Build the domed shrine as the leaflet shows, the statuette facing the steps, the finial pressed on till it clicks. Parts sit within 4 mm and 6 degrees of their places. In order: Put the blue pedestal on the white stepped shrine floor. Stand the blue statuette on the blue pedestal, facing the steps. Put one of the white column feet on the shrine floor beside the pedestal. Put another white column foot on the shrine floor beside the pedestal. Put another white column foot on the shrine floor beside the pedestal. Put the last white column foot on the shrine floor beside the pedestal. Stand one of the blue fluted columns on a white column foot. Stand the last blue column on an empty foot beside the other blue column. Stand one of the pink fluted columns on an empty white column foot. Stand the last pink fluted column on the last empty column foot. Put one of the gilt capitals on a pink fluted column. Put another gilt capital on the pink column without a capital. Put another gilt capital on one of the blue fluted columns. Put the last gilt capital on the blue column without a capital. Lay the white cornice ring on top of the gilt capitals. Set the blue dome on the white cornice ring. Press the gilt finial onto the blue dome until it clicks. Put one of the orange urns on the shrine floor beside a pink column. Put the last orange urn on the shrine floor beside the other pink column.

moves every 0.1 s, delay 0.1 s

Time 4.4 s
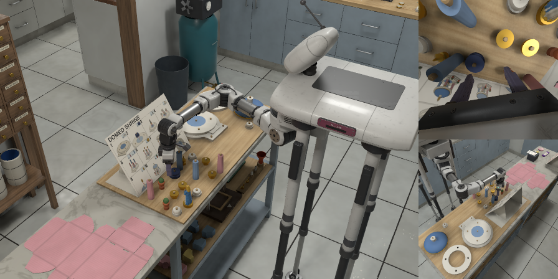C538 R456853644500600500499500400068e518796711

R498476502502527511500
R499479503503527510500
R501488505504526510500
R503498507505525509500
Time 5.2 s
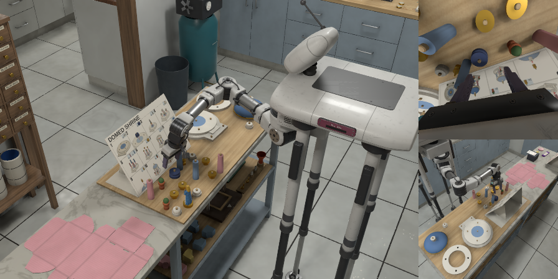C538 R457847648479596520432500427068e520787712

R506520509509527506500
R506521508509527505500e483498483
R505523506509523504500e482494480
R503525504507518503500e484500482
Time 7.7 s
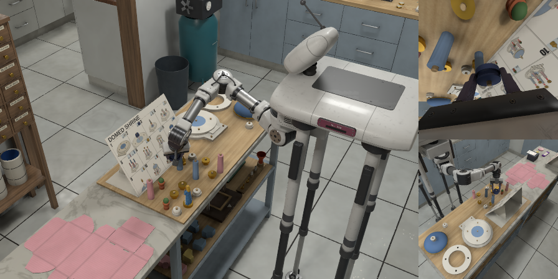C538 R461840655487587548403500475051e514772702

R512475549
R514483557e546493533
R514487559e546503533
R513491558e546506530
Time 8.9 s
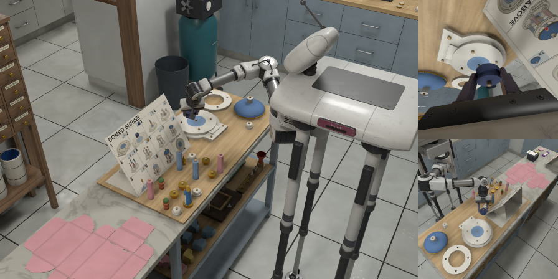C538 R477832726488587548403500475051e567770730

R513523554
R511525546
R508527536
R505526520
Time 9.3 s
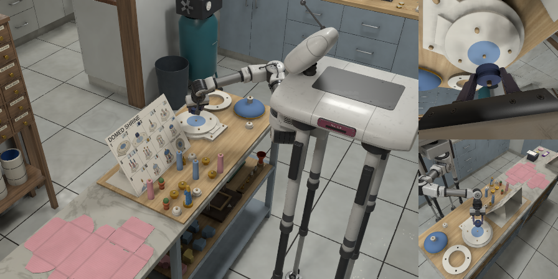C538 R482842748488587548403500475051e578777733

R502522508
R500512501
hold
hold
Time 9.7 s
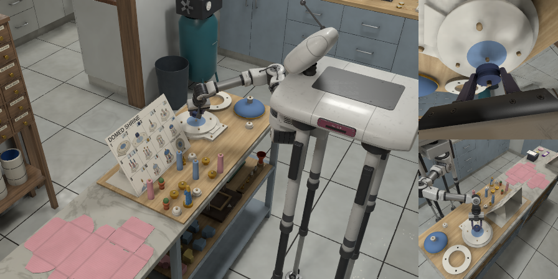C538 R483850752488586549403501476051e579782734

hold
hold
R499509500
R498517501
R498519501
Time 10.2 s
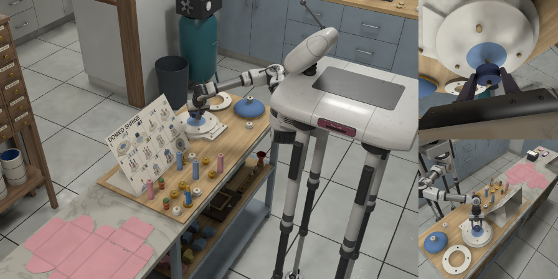C538 R483852751488586549403500475051e579783734

R499515501
R500512500
R500511499
hold
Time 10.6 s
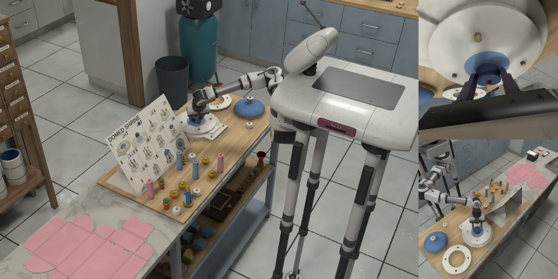C538 R483858752488586549403501476051e577786734

R500502500
hold
hold
R500501500499500500517
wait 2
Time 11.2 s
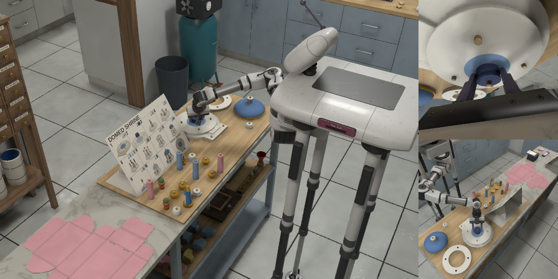C538 R482859752488586549403500475051e577787734

hold
hold
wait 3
R500487496
R499475489499500500483e503490499
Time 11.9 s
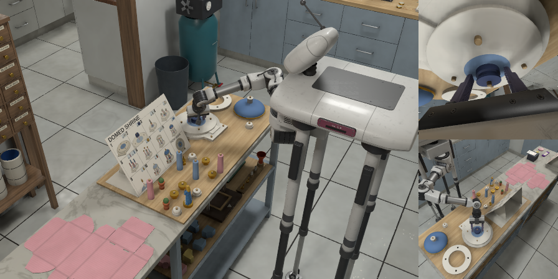C538 R482860752488587548403500475068e577787734

R499468472496500499500
R498470455494500498500
R497473444494500498500
R498477439494500498500
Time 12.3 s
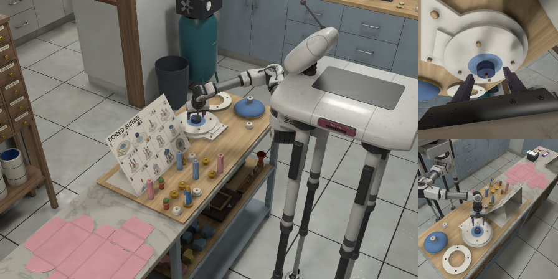C538 R482848741489589544403500475058e576781734

R498480438494500498500
R497482438493500498500
R497484438493500498500e475495496
R498485437494500498500e470496494
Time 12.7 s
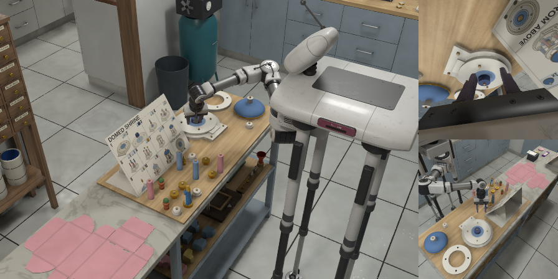C538 R481839715491593536403500475051e569776732

R498487436494500498500
R497488436493500498500
R497491436493500498500
R497492436493500498500
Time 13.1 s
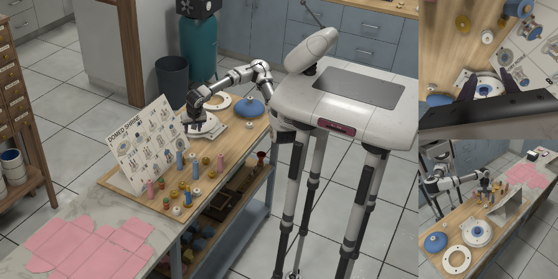C538 R480833688493596528403500475051e555774728

R497495435494500499500
R497496435494500499500
R497498435493500498500
R497500435493500498500
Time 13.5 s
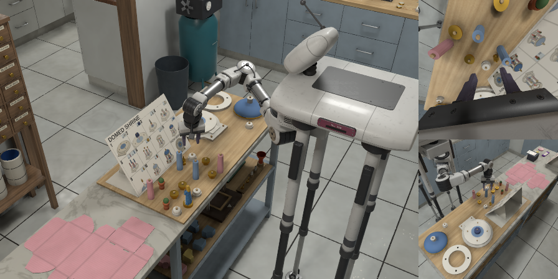C538 R479830661495598519403500475051e538772721

R497502436493500498500
R497504436493500499500
R497505435493500499500
R497505437494500499500
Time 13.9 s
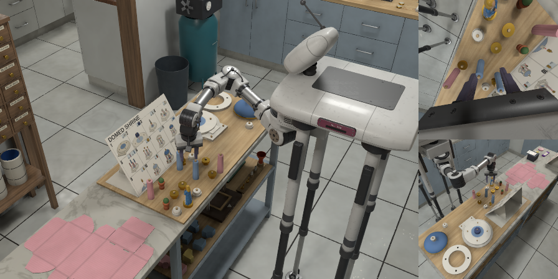C538 R478831633497599510403500475051e521772709

R497506443494500499500e468510466
R498509452495500499500
R499512469496500499500
R499514485
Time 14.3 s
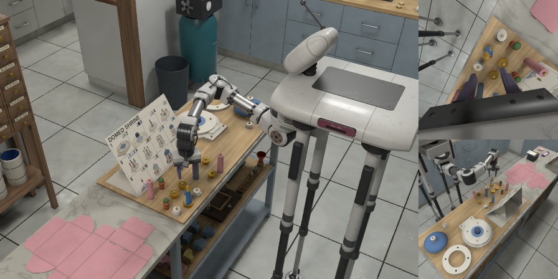C538 R477834609500600502403500475051e507776694

R499510496
hold
hold
hold
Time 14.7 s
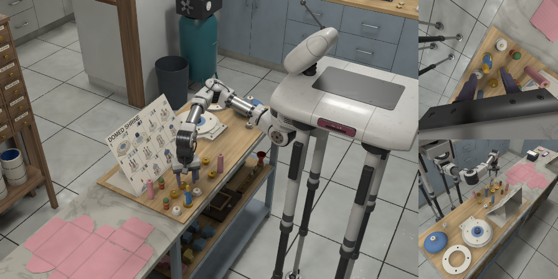C538 R477838605500600500403500475051e505778691

hold
R502514500499500500500
R504528500
R503535500
R502532500500500500460
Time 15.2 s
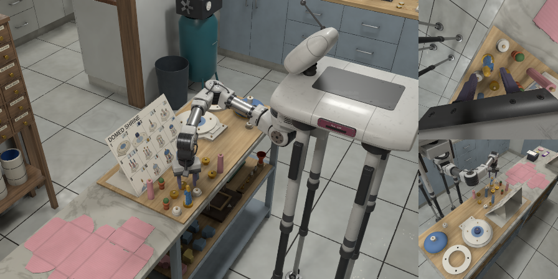C538 R478843605500600500403500475051e505781692

R501522500500500500460
R500510500500500500460
R500503500
hold
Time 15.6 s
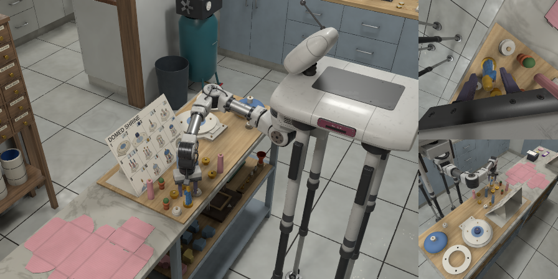C538 R478853605500600500403500475050e504785692

R500500500500500500465
hold
hold
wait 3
R500486504500506500500
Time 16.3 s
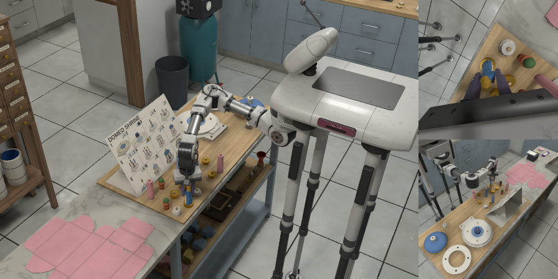C538 R478853605500600500403500475031e504785692

R500472510500512500500
R501465522500520500500
R502466534500526500500
R502468541500530500500
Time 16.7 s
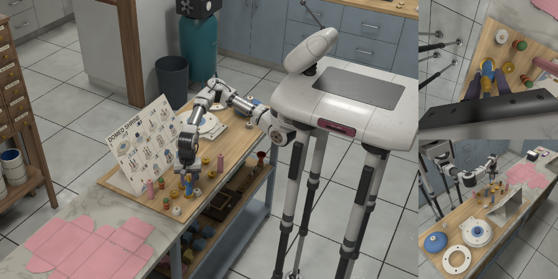C538 R478842612500600499400500497031e507780696

R502470543501530500500
R502472543501530500500
R502473544500530499500
R502474546500530499500
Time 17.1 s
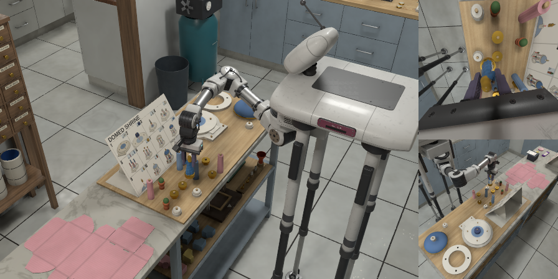C538 R479829630499600500408499540031e521772708

R502475546501530500500
R502477546501530500500
R502478547501530500500e536490516
R502480548500531500500e536491514
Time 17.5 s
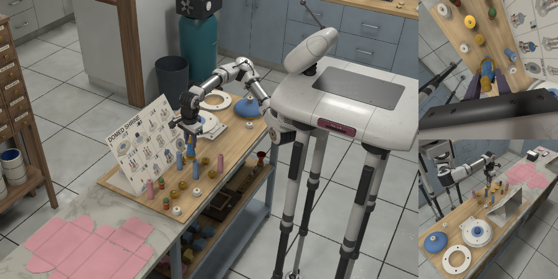C538 R480819650500600500434500575031e537765717

R502483548500530500500e532501515
R502485550500530500500e528508514
R501488551500530500500e529505512
R501491551501530500500e528498508
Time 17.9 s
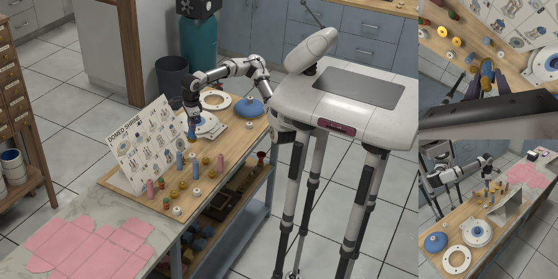C538 R480812670499600499474500596031e551765724

R502494551501530499500e527495505
R502497551500530500500
R502500552500530500500
R502503552501530500500
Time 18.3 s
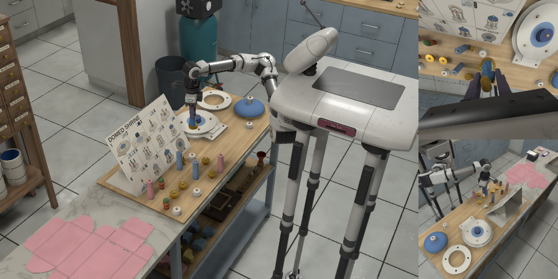C538 R481810692500600499518501598031e563764727

R502506552501530500500
R502509551501530500500
R502512551500530500500
R502514550500530500500
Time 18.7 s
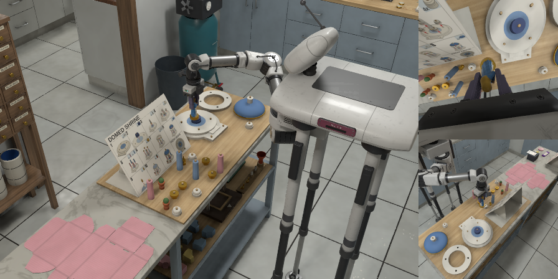C538 R482813714500600500558500581031e571764728

R501514550500530500500
R502514550501530500500
R502515549501530500500
R502517547501529500500
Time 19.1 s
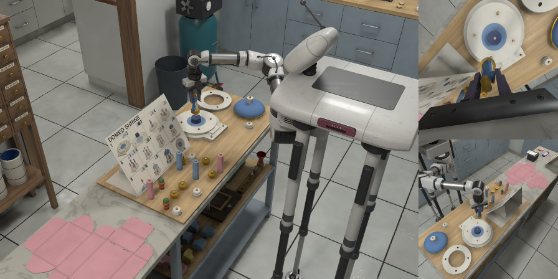C538 R483819736501600500588500548031e573766729

R501518542500527500500
R501518529500519501500
R500517514501510501500
R500510504
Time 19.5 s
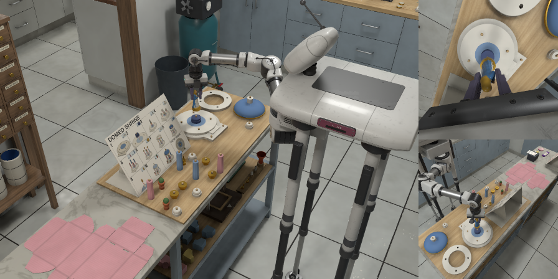C538 R483827751500600500599500517031e572770730

hold
R500500500500500500500
hold
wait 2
R499510500500499500500
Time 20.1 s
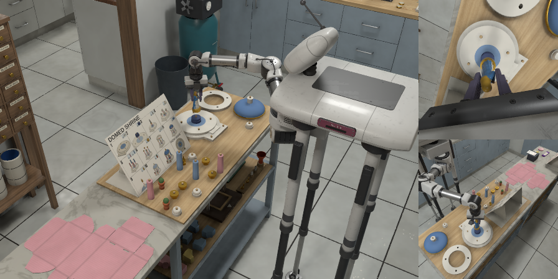C538 R483829751500600500599500515031e572771731

R499520500500498500500
R499522500
R500516500
R500512499
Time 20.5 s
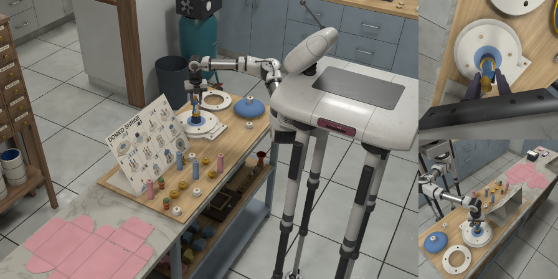C538 R483836752500600500599500517031e572774731

R500510500
R500506500
R500502500
hold
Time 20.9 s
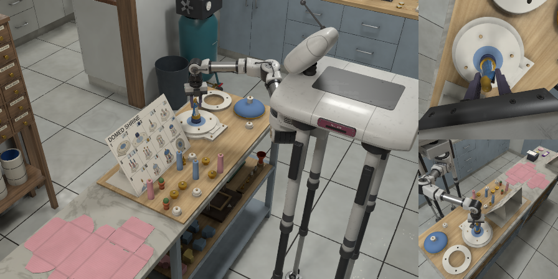C538 R483839751500600500599500517031e572776732

hold
R500501500500500500521
hold
hold
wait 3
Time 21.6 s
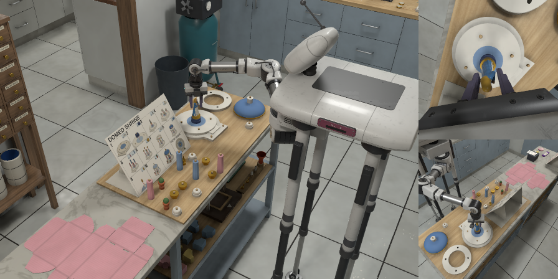C538 R483839751500600501599500517045e572776732

hold
hold
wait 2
R500485498
R500470493500499500506
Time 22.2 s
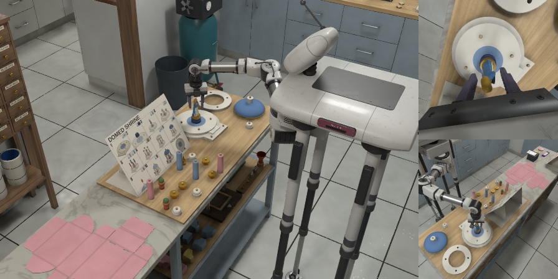C538 R483839751500600500599500517052e572776732

R501466476500497499500
R502473458500496499500e506485496
R502484445500495500500
R502495439499495500500
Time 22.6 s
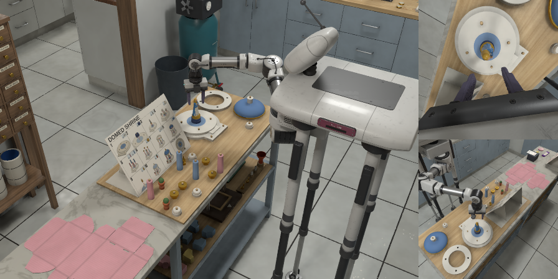C538 R483826739500600501598500521058e573769730

R502504435499496500500e499498499
R502509435499496500500e494511503
R502511435499495500500e489511503
R502511436500495499500e484504500
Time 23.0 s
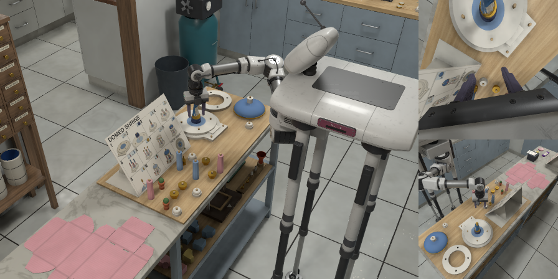C538 R484828712500600501596500527058e574768730

R502511435500495499500
R502512435499495500500
R502511436499496500500
R502511436499496500500
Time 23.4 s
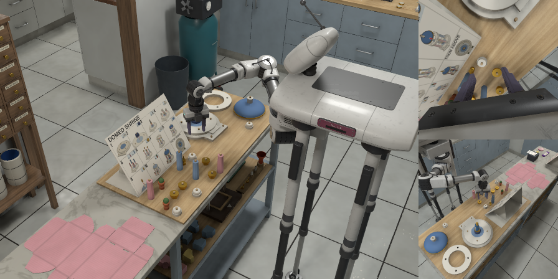C538 R485833685500600501594500534058e566769729

R502511436499495500500
R502511436500495500500
R502511436500496500500e452501482
R501512436499496500500e448518483
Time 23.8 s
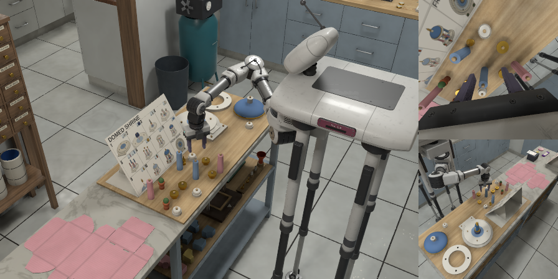C538 R486837658500600501592500540058e550766724

R501514437499495500500e446522479
R501516439499495500500e448513471
R501519446500496500500e454507469
R501523456500496500500
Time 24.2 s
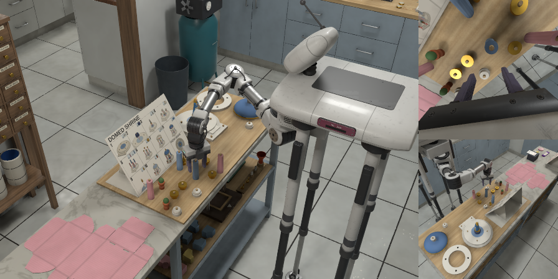C538 R487844631500600501589500546058e528772714

R501524473
R501521488
R500512497
R500505500
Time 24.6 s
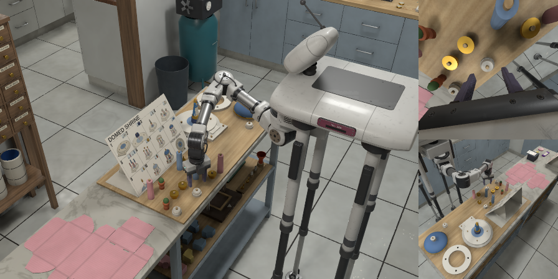C538 R487853621500600501587499549058e516776705

hold
R500500500
hold
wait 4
R499512500
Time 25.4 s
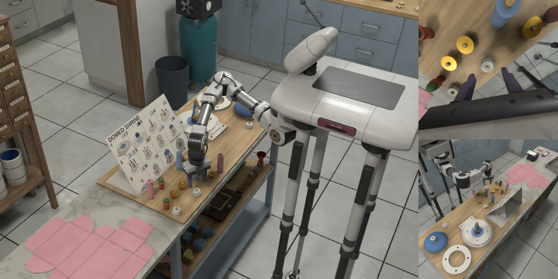C538 R487853621500600501587500549058e516776705

R498525500499499500500
R498532500
R499530500500500500460
R500520500500500500460
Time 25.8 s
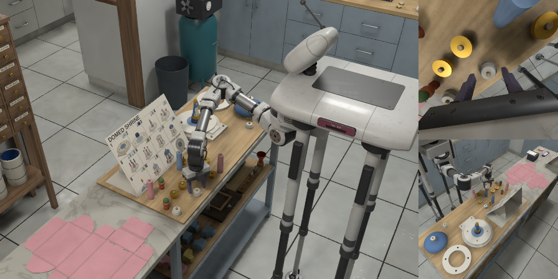C538 R487864621500600500587500550058e514781705

R500509500500500500460
R499503500
hold
R500500500500500500460
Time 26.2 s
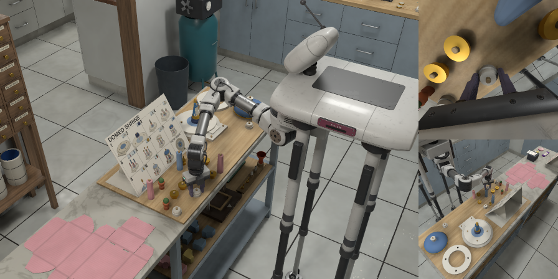C538 R487868621500600500587500549040e513784704

R500500500500500501490
R500500500500500501490
R500500500500500500490
hold
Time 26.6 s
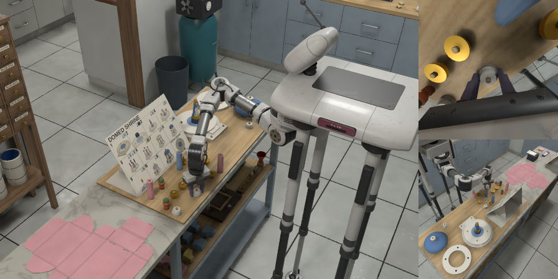C538 R487868621500600500587500549040e513784704

hold
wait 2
R500483501500502500500
R500465504500505500500
R500450512500508500500
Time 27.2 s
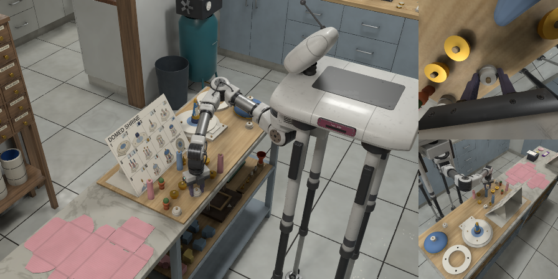C538 R487865621500600500587500548040e514782705

R501446522500510500500
R501450535500511500500e537478524
R501458547500511499500
R501470557500511499500
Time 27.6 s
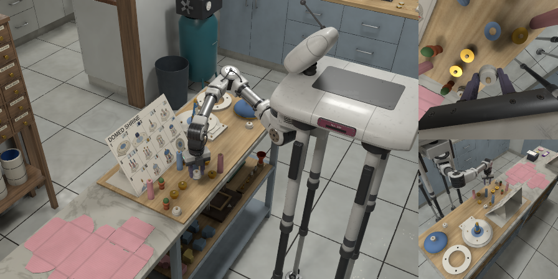C538 R487844630499600500593501536040e525771712

R500479562501512500500
R500487565501512500500
R500492565500511499500e548505521
R501497566500511499500e546508518
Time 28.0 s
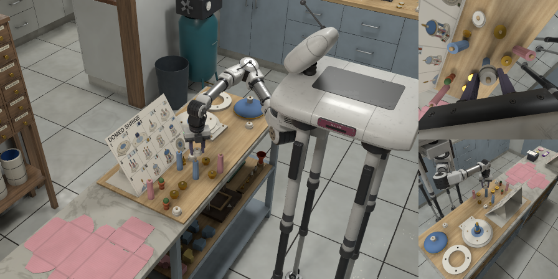C538 R487834655500600500598500520040e547768724

R500500566500512500500e543508514
R500504566501512500500e538507510
R501507565501511500500e533509508
R500511564501511500500
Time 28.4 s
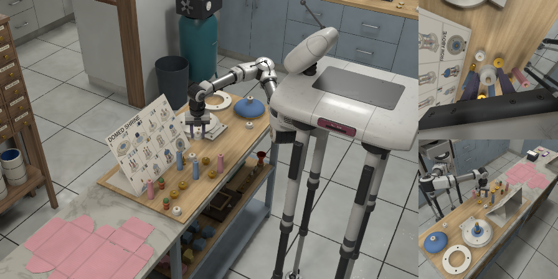C538 R487833683500600499600500503040e565772730

R500514564500511500500
R500516564500511501500
R500518563501511501500
R499519557501511500500
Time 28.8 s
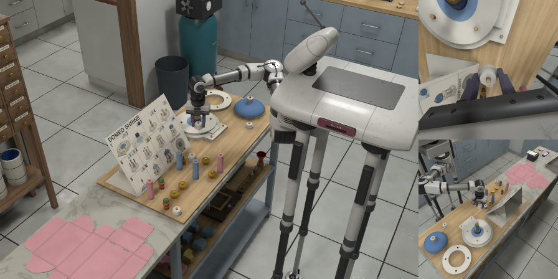C538 R487839711500600499599500487040e575777733

R499519548501509500500
R499519531501506500500
R500518515
R499512504500501500500
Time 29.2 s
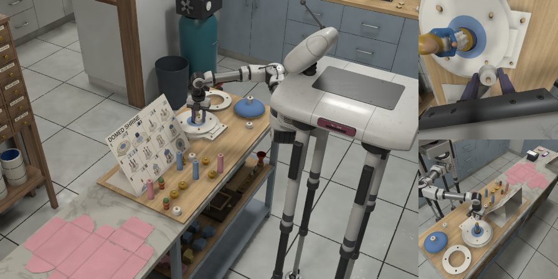C538 R487847731500600500597499474040e577781734

R500504501500501500500
R500500499
hold
hold
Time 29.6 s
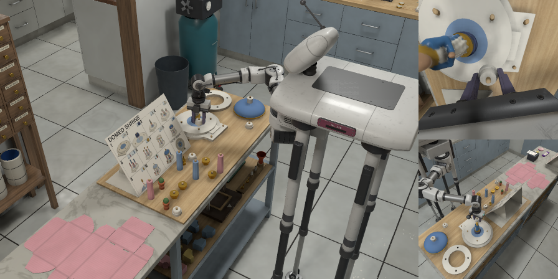C538 R487850732500600500596500473040e577783734

hold
R499510500
R499519499
R499521499
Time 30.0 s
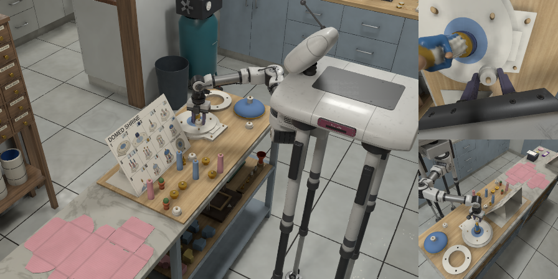C538 R487853732501600500596499473040e577783734

R500516499
R500512500
R500510500
R500508499
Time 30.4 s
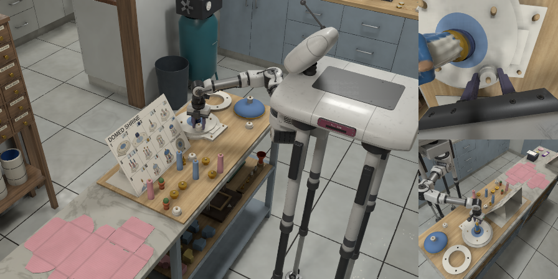C538 R487859732500600500596500473040e576787734

hold
hold
R500502499500500500518
hold
hold
